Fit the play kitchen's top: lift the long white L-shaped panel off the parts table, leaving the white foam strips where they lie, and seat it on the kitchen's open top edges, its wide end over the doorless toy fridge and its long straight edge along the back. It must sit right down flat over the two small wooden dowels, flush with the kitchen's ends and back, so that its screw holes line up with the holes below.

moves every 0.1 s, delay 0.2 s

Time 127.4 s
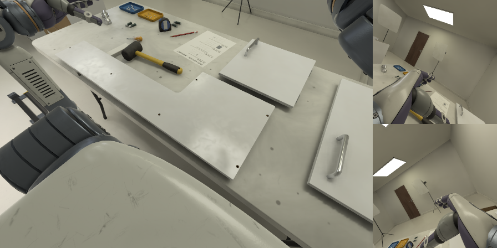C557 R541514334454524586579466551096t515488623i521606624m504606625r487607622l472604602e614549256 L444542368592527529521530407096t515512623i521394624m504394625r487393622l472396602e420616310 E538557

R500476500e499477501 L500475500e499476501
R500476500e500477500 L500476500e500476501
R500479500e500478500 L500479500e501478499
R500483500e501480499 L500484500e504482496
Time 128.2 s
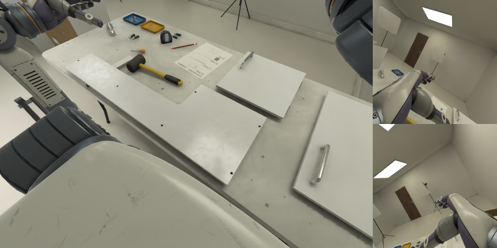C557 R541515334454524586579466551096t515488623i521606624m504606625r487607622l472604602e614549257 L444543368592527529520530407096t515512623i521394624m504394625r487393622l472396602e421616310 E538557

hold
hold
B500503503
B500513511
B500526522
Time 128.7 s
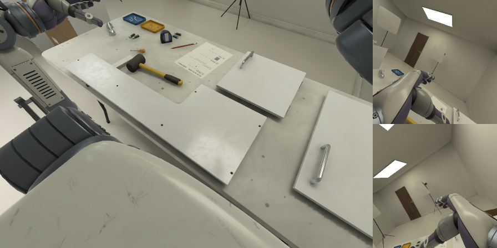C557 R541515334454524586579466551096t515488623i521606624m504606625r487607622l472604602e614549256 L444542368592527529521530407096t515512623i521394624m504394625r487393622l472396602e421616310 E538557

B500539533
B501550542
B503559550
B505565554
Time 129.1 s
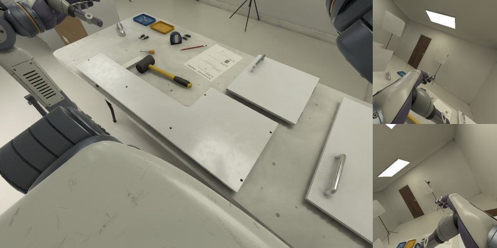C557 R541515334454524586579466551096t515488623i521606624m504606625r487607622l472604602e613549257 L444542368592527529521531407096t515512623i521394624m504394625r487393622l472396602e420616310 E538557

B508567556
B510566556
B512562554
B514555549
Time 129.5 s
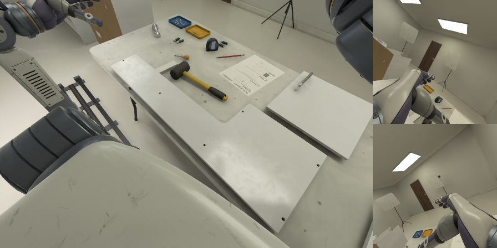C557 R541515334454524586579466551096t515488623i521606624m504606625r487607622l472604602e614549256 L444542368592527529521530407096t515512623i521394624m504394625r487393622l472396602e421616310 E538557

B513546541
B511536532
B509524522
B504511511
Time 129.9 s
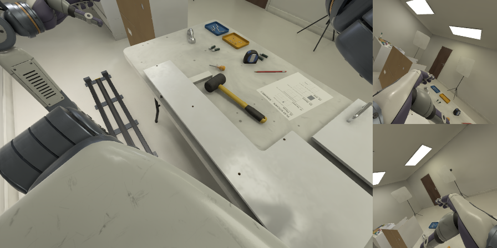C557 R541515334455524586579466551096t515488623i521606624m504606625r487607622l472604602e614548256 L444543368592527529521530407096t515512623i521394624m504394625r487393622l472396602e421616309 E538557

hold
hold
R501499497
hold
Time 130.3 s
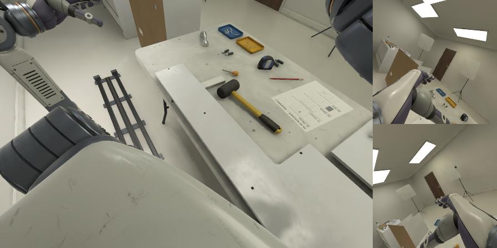C557 R541515334455524586579466551096t515488623i521606624m504606625r487607622l472604602e614548256 L444543368592527529520530407096t515512623i521394624m504394625r487393622l472396602e421616309 E538557

hold
hold
hold
hold
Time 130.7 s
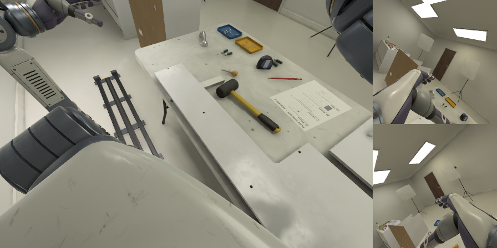C557 R541515333454524586579466551096t515488623i521606624m504606625r487607622l472604602e614548256 L444542368592527529521530407096t515512623i521394624m504394625r487393622l472396602e421616309 E538557

hold
E499500
E486494
E458482
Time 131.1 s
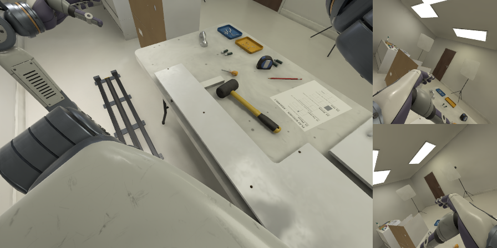C557 R541515333454524586579466551096t515488623i521606624m504606625r487607622l472604602e614548256 L444542368592527529521530407096t515512623i521394624m504394625r487393622l472396602e421616309 E538557

E423468
E395456
E383451
E391454
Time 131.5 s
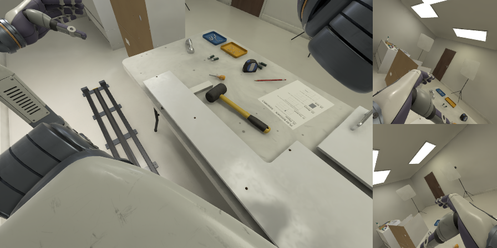C554 R528516337444524579572466561096t515488623i521606624m504606625r487607622l472604602e610549270 L427543359587527540532530410096t515512623i521394624m504394625r487393622l472396602e412617298 E531554

E419466
hold
hold
hold
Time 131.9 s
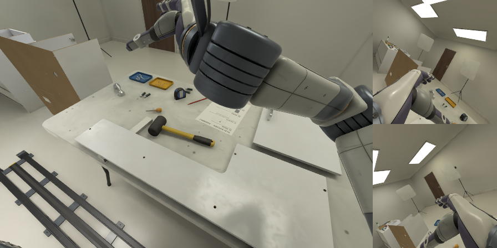C543 R479520336415524547538466586096t515488623i521606624m504606625r487607622l472604602e583553311 L379547311561527574568530433096t515512623i521394624m504394625r487393622l472396602e391621250 E505543

hold
hold
hold
hold
hold
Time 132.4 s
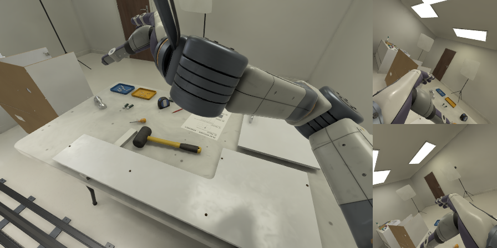C542 R472520334412524541531466589096t515488623i521606624m504606625r487607622l472604602e576554317 L373548302555527579573530438096t515512623i521394624m504394625r487393622l472396602e390621241 E501541

R501500501
R502500503500499500500
R504500505e505510500
R507500507501498501500e505514498
R509500509501498501500e509517498
R512500511501497501500e511518496
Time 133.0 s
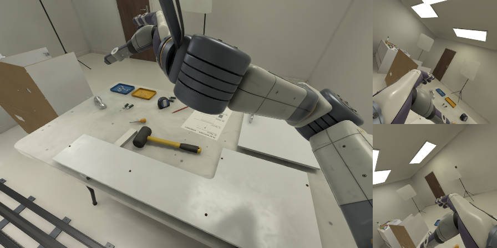C542 R473520335411524540530466589096t515488623i521606624m504606625r487607622l472604602e577555316 L373548302555527579573530438096t515512623i521394624m504394625r487393622l472396602e390621241 E501541

R514501513502497502500e513523495
R517502516503497502500e515526493
R521503518504498502500e517528491
R525502519505498502500e517530489
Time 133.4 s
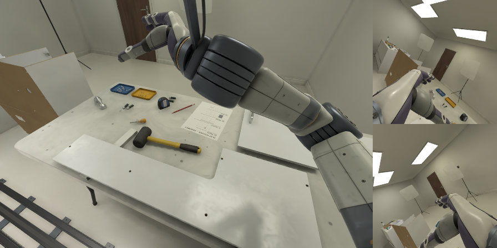C542 R477521339409521537528464589096t515488623i521606624m504606625r487607622l472604602e582563315 L373548302555527579573530438096t515512623i521394624m504394625r487393622l472396602e391621242 E501541

R529505520506499502500e520534486
R533507521507500502500e520536483
R538509523508501501500e522535479
R543512522509502500500e524537475
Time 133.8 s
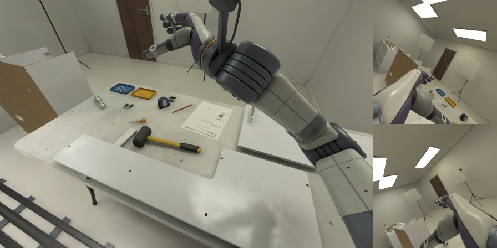C542 R488522347408517536527459587096t515488623i521606624m504606625r487607622l472604602e589575311 L373547302555527579573530438096t515512623i521394624m504394625r487393622l472396602e390621241 E501541

R547513521511503499500e525536471
R551516519512505498500e526535467
R554518517513507496500e526532463
R556521514515508495500e526530459
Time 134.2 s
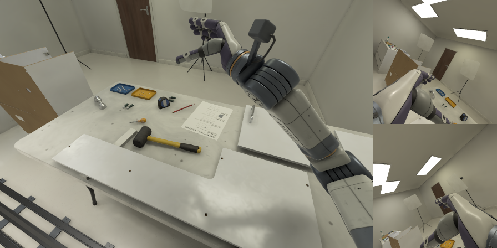C542 R505526356409512541529447580096t515488623i521606624m504606625r487607622l472604602e599589301 L373548302555527579573530438096t515512623i521394624m504394625r487393622l472396602e390621241 E501541

R558523510516509493500e526527456
R559524505517510490500e526523454
R558523500517511488500e526517452
R557523495518511486500e525512450
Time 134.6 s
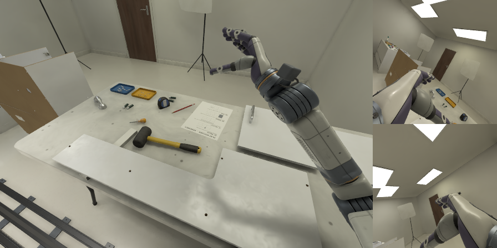C542 R528535361416510553532429563096t515488623i521606624m504606625r487607622l472604602e610601285 L373548302555527579573530438096t515512623i521394624m504394625r487393622l472396602e390621241 E501541

R553521491518511485500e523508450
R550520487518510485500e521504452
R545518484517509485500
R540517481515508487500
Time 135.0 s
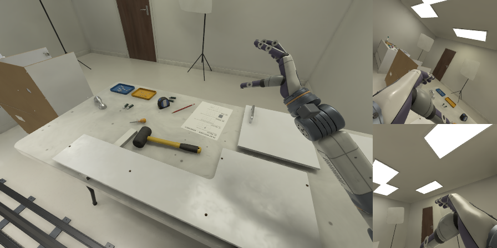C542 R551544360427511568523411539096t515488623i521606624m504606625r487607622l472604602e620606265 L373548302555527579573530438096t515512623i521394624m504394625r487393622l472396602e390621241 E501541

R536517479513507489500
R533518478510505492500
R532520478508504494500
R531523477505503495500e496508460
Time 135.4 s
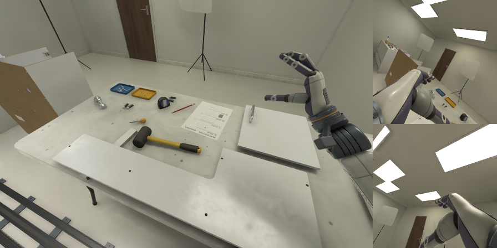C542 R568550352437508577509402518096t515488623i521606624m504606625r487607622l472604602e625607247 L373548302555527579573530438096t515512623i521394624m504394625r487393622l472396602e390621241 E501541

R530526476502503495500e493509459
R529528475499503495500e491508459
R528528474498503495500e492504459
R528530472497503494500e491501458
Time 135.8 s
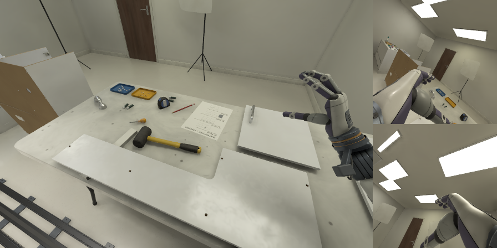C542 R580560342441508581502401511096t515488623i521606624m504606625r487607622l472604602e625610231 L373548302555527579573530438096t515512623i521394624m504394625r487393622l472396602e390621241 E501541

R526530471495502493500e492497458
R525529470493502492500e492494460
R523528470492501492500e492492461
R522528469491501492500e491489462
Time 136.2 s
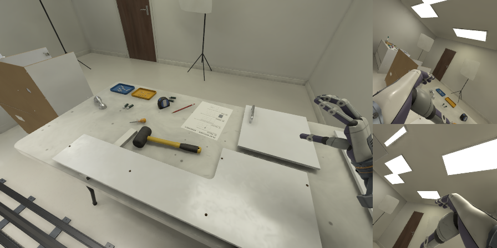C542 R591572331445517582494402517096t515488623i521606624m504606625r487607622l472604602e621611214 L373548302555527579573530438096t515512623i521394624m504394625r487393622l472396602e390621241 E501541

R521527469490501492500e491487464
R520525469490501492500e492485466
R518522470490501492500e493485470
R517520471489501493500e493484472
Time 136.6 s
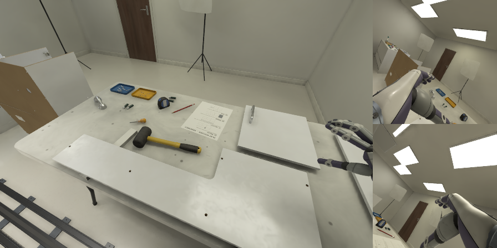C542 R600584318450533580483406529096t515488623i521606624m504606625r487607622l472604602e617607198 L373548302555527579573530438096t515512623i521394624m504394625r487393622l472396602e390621241 E501541

R515518473489501493500e494483475
R514516474490501493500e494483478
R513514476491501494500e494484480
R511512479491501495500e495486484
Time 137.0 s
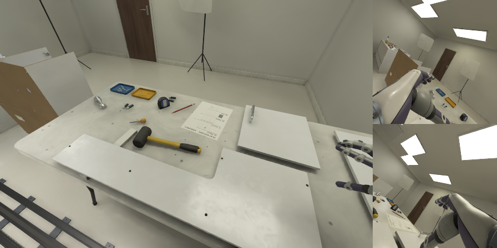C542 R607592307455550575475413543096t515488623i521606624m504606625r487607622l472604602e614601187 L373548302555527579573530438096t515512623i521394624m504394625r487393622l472396602e390621241 E501541

R510510482492501496500e496487487
R508508484493500496500e497489489
R507505488494500497500e498491492
R505504491496500498500e499493494
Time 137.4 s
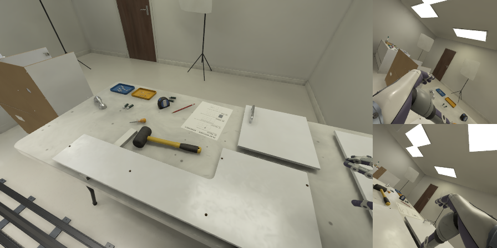C542 R612597298460561569470420552096t515488623i521606624m504606625r487607622l472604602e612595180 L373548302555527579573530438096t515512623i521394624m504394625r487393622l472396602e390621241 E501541

R503502494498500498500e499495496
R501502497499500499500e499498498
hold
hold
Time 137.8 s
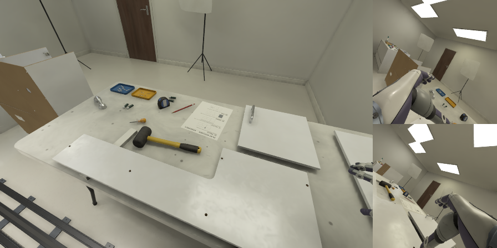C542 R614599295462565566467424556096t515488623i521606624m504606625r487607622l472604602e611592177 L373548302555527579573530438096t515512623i521394624m504394625r487393622l472396602e390621241 E501541

Rt500501500i500499500m500499500r500499500l500499500 Lt500499500i500501500m500501500r500501500l500501500
Rt500512501i500488501m500488500r500488500l500491505e499503501 L500501502500500502500t500489501i500512501m500512500r500512500l500509505
Rt500512501i500486501l500492504e498507502 L501501504501501504500t500488501i500514501r500512500l500508504
R499501501t500514501i500487500m500488500r500489500e497509502 L502502508502501508500t500486501i500513500m500512500r500512500
R499502501t500513500i500488500m500488500r500488500l501489503e497509503 L502504512503501512500t500487500i500512500m500512500r500512500l501511503
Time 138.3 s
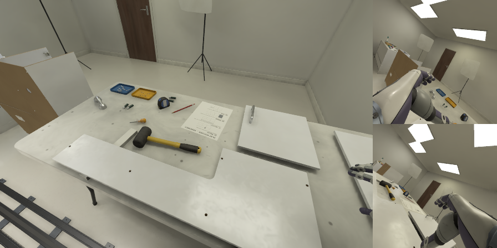C542 R614599295462565566467424557088t515495624i521597625m504599625r488599622l472600605e611592177 L373548302555528579572532438089t515505624i521403625m504401625r487401622l472400605e390621241 E501541

R499503502t500512500i500488500m500488500r500488500l500487502e497509504 L503507515503502516500t500488500i500512500m500512500r500512500l500513502
R499503502t500512500i500488500m500488500r500488500l500488501e496510504 L503511517503502518500t500488500i500512500m500512500r500512500l500512501
R499505502t500511500i500489500m500488500r500488500l500493499e496511504 L504516518504502519500t500489500i500511500m500512500r500512500l500507499
R499506502t500509500i500495500m500493500r500495500e495511504 L504520518504502519500t500491500i500505500m500505500r500505500
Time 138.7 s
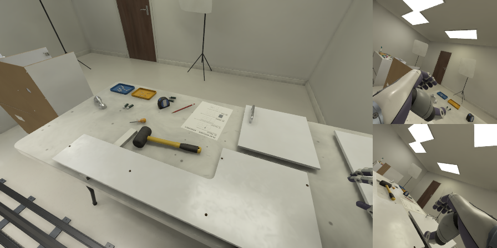C542 R613600295462565566467424557057t515511624i521581625m504584625r488584622l473583610e610596178 L374550307551535579564546438057t515490624i521419625m504416625r488416622l473417610e392622243 E501541

R499508502t500502500i500496500m500495500r500495500l500497500e495512504 L504525518504502519500t500498500i500504500m500505500r500505500l500503500
R499509502t500502500m500497500r500497500l500496500e494512504 L503530518504502519500t500498500m500503500r500503500l500504500
R499512501t500505499i500495499m500497499e493513505 L503537518504502519500t500495499i500504499
R499513502t500502500i500499500m500499500e493513505 L504540518504502519500t500498500i500501500
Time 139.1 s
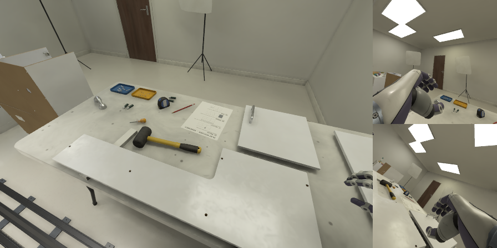C542 R613603296462565566467424557039t515519625i521573625m504574625r488576622l473577609e608600180 L375559314543543579547564440040t515481625i521427625m504425625r488425622l473423609e398627244 E501541

R499514502i500501500r500499500e494510504 L504544517503501518500t500493499i500504500m500503500
R499515502e496507503 L504547516503501518500t500501500i500498500m500501500
R499515501e496505502 L504550515503501517500i500498500
R499516501e496506502 L503551514503502516500m500499500
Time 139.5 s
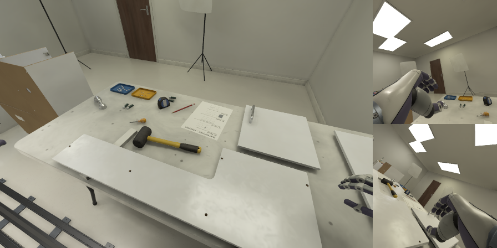C542 R612608297462565566467424557035t515522624i521572625m504573625r488573622l473575609e605605182 L376576321533549581528577442031t515476624i521430625m504428625r488427622l473425609e409633243 E501541

R500516501e496506502 L503553514503502515500
R500516501e496506502 L502553513503501514500
R499516501e496506502 L503553512503501513500
R499517501e496506502 L503552511503501512500
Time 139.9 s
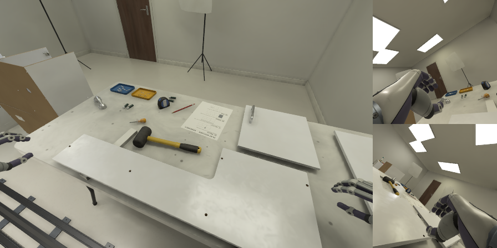C542 R612614297462565566467424556036t515521624i521572625m504573625r488573622l473575609e604608182 L377597327524551582509583446036t515478624i521428625m504428625r488427622l473425609e421638241 E501541

R498519502499500500500e496507503 L502551511502501511500
R498523503 L502549511501500509500
R498528505 L502544510501500506500
R497531506 L502540509
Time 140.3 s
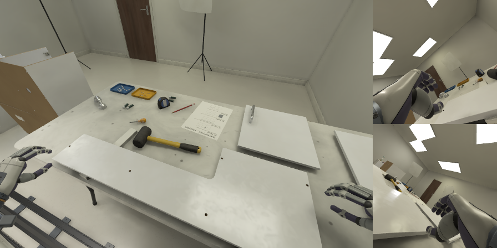C542 R612621298462566565467425557036t515521624i521572625m504573625r488573622l473575609e602610183 L378617332517551584495586449036t515478624i521428625m504428625r488427622l473425609e430640241 E501541

R497531506 L501534507500500502500
R497528505 L501529506
R498520504 L501521504
R498513502 L501513503
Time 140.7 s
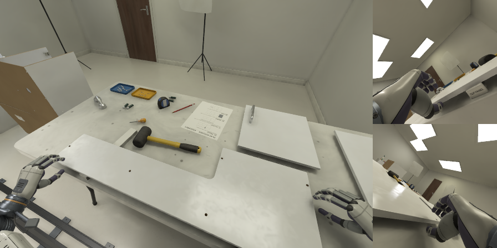C542 R611633300462566565467425557036t515521624i521572625m504573625r488573622l473575609e600614186 L379633335515551585491586449036t515478624i521428625m504428625r488427622l473425609e434641242 E501541

R499508501 L500507502t500503501
Rt500492501 L500505502t500506501
Rt500489502 Lt499508502
Rt500487502 Lt499510502
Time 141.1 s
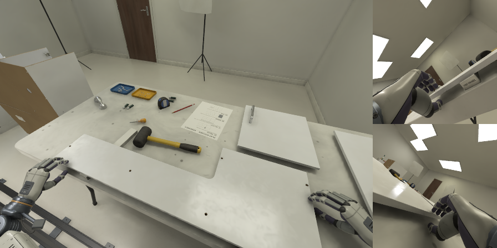C542 R610637301462566565467424557028t515529623i521572625m504573625r488573622l473575609e599616189 L379637337514551585491586450030t516472623i521428625m504428625r488427622l473425609e435641243 E501541

Rt499485502 Lt499512502
R498505504t499483502 L501505504t499513502
R496507508t499482502 L501507506t499515502
R492509513t499481502 L501510511t499516502
R489512519t499479502 L501513516t499517502
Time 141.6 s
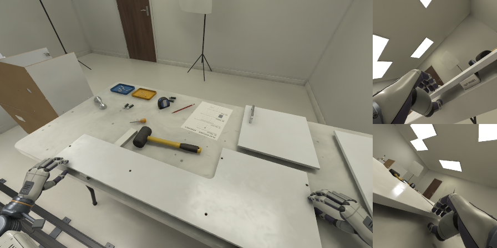C541 R610637302462566565467425557028t515529623i521572625m504573625r488573622l473575609e599616189 L379637337514551585491586450030t516472623i521428625m504428625r488427622l473425609e435641243 E501541

R487514522t499477502 L502515520t499520502
R488513522t499474502e497511514 L503514521t498523502
R489513520t499472502m500499500 L504512521t498527502
R490513518t499470502 L505513521t497529502
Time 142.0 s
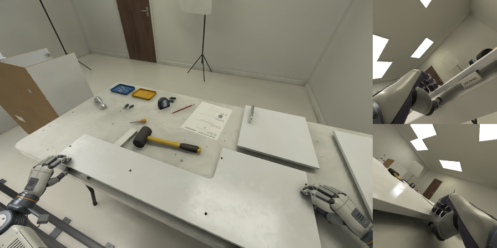C541 R607638308462565565467424557027t516531622i521573625m504574625r488573622l473575609e600618193 L379638342514551585491586450025t516468623i521428625m504428625r488427622l473425609e434641246 E501541

R492513514t499468502 L504514517t498530501
Rt499466502 L503514511t498532501
Rt499464501 Lt499534500
Rt499462501m500498500 Lt499535500
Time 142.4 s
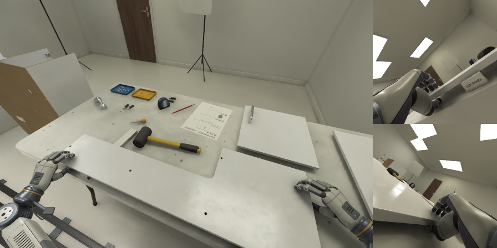C541 R604638312462565565467424557027t516530622i521573625m504573625r488573622l473575609e601620196 L379638346514551585491586450027t515469623i521428625m504428625r488427622l473425609e433640250 E501541

Rt499461500 Lt499537499
Rt499474502i500496500m500494500r500495500l500496500 Lt499517502i500504500m500505500r500505500l500504500
Rt499485502m500499500 Lt500508501
Rt499486502i500496500r500495500l500496500 Lt500506500i500504500m500505500r500505500l500504500
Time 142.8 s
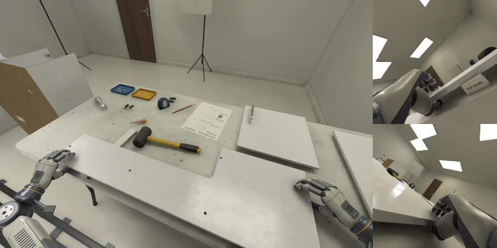C541 R604638313462565566467424556028t516529623i521573625m504572626r488573622l473575609e600620196 L380637347514551585490586450030t515473624i521428625m504428625r488427622l473425609e433640250 E501541

R498514505500500500500t499493501i500497499m500496499r500497500l500496500 Lt500502501i500504500m500505500r500505500l500505500
Rt500494501r500498499 L501512505501500498500t500502501i500499500m500501499r500505500
L501511505t500501502r500505500l500505500
R498512504499500501500 Lt500500501m500502499r500501499l500505500
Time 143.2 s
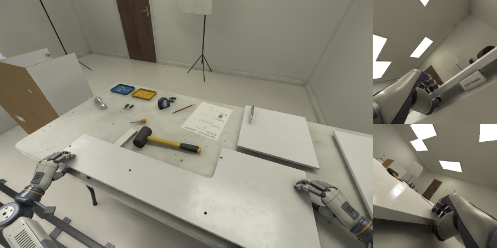C541 R604638312462564567467423555026t516531622i521572625m504573625r488569622l473569609e600620196 L380638346514551585491586449020t515466623i521431626m504431626r488433622l473431609e434640250 E501541

Rr500499500 Lt500500501m500501500r500501499l500505500
L501509505499500499500t500499501m500501500l500505500
R499512503498500501500 L502508504499500499500t500499501i500501500m500501500r500501500l500505500
L502507504499500499500t500498501i500501500m500501500r500501500l500501500
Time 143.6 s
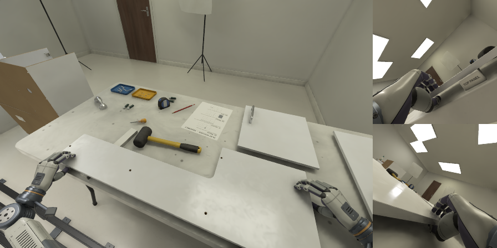C541 R605638312462563568467422554025t516531622i521571625m504572625r488569621l473568609e599621197 L380639346514550586492587451019t515463624i521429625m504429625r487432622l473438609e435640250 E501541

R499512503498500501500 Lt500497500
R499512503499500502500 L502506504499500499500i500501500m500501500r500501500
R499510502501500503500 L502504504500500498500t501494497i500505499m500503499l500495499
R500507501503500504500 L502500504502500498500
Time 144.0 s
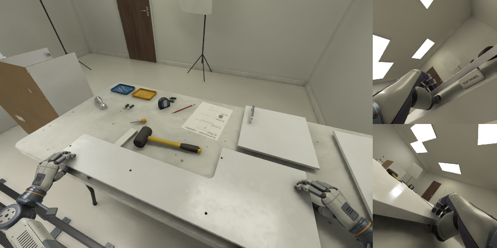C541 R605638312462562568467422553025t516531622i521571625m504572625r488569621l473568609e600622197 L380639346514548586492587452018t515461625i521428626m504428626r487430622l472437610e435640250 E501541

R501500500507500506500 L501494502506500498500t500496498
R502492499511500508500t500498501i500496500m500496500r500499500l500497500 L501486501509500498500t500497499i500505499m500503499r500503499
R503483499513500510500i500495500m500496500 L501475501511500498500t500495499
R503475499513500510500t500507500 L502464501511500498500t501490497i500502500
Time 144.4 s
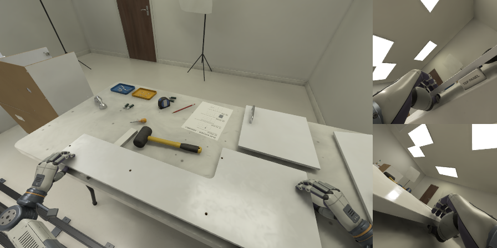C542 R605636312458555573471416546028t515525623i521568624m504569625r488568621l473568609e597624197 L381638346516543589494590458014t516460623i521431625m504430625r487431622l473433609e437640250 E501541

R505470501510500510500t501513498i500497499m500498499r500499500l500499500 L505457502510500499500t502486496i500502500m500501500
R506464503509500509500t501515498i500498499e496506507 L507452504509500499500t503485495
R506457505509499507500t502516497i500498499m500499499r500499500e499505509 L506450506508500499500t503485495i500502499m500501500
R505453506510499506500t502517497i500498500m500499500r500499500 L505450507507500499500t503486495i499503499m500501500
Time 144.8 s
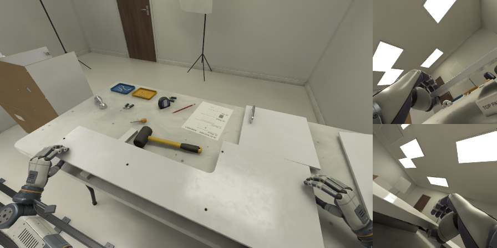C542 R605624312454537580481407532030t514519624i521563624m504565624r488567621l473565609e592628200 L380625346516529594497596471014t513462624i521435624m504432624r487433621l472433609e438639253 E501541

R507457513507500505500t503516497m500499500r500498500 L507452513506500500500t503486495e502494518
R511456521506500504500t503517497i500498500m500499500 L510456520504500500500t503485494i500504499r500501500e503492522
R513460530t503517497m500499500r500498500 L514461530502500499500t503484494i500505499m500502500
R516462537502500501500t502517496i500498499r500498500 L517465537t503483494
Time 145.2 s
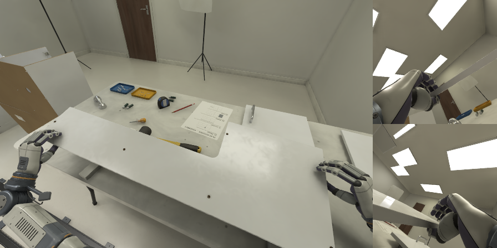C542 R607607316451524584488403521024t514523623i521561624m504564624r488565621l473565609e592629204 L382606350517519597498598481011t513460623i521434624m504432624r487433621l472433609e437638258 E501541

R517467538t502517496i500498499m500499499 L518468538500500500500t503482493i500506498m500502499r500502500e499491521
R511479523t503520495i500495499m500496499r500498499l500497500 L512480523i500507498m500502499l500501500e497495510
Rt503520495m500496499r500498499 Lt504481492m500503499
Rt504520494i500495499m500496499l500497500 Lt504480491i500508498r500502499
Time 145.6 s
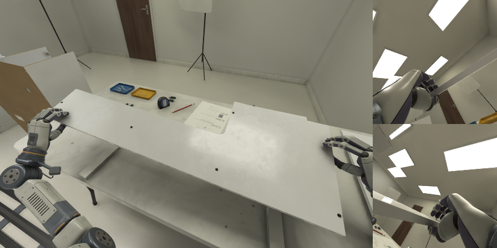C542 R613594329450522584489402519019t513526623i521559623m504562624r488563621l473565609e603627216 L388593364517518597498598482010t513459623i521435624m504433624r487434621l472433609e438634268 E501541

R499498498t504520494i500496499m500496500r500499500l500497500 L499497497500500500500t504478491r501503499
Rt504521494i499495499m500496500l500497500 Lt504478490i499509498m500503499
Rt504522492i499494498m500496499r500499500l500497500 Lt504477490
Rt504524492i499493498m500495499r500499500 Lt504476489i499510497m500504499
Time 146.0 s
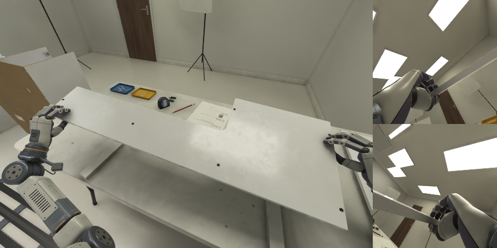C542 R614594330450521584489402519010t514531623i521555622m504558623r488561621l472561609e605626218 L388592365517517597498598483010t514459623i521435624m504433624r488434621l473433609e437634269 E501541

Rt504525491m501495498r500499500 Lt505475488
Rt504526490i500493497r500499500 Lt505474488i500510497
R501495501499500500500t504527489i500492496m501495497r500498500 L502496501499500500500t505473487i500511497
R502491504498500500500t504528489 L503493504498500500500m500504498e493501497
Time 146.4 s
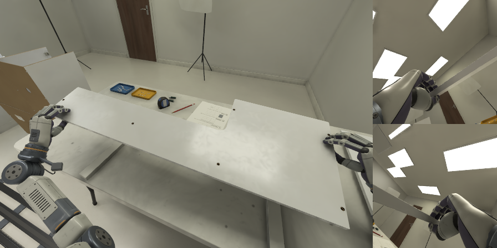C542 R614594331450521584489402518009t514531623i520554623m504557624r488560621l472558609e605627219 L388592365517517597498598483009t513459623i520436624m504434624r488435621l473434609e437634269 E501541

R504484509496500500500m500494498r500498500 L505487510496500500500i500511496e485500494
R506477513494500500500 L507482514494500501500e477499493
R508472516493500500500r500498500 L508477518493500501500e470497493
R509471518492500500500t505528489 L509476519493500501500e464495494
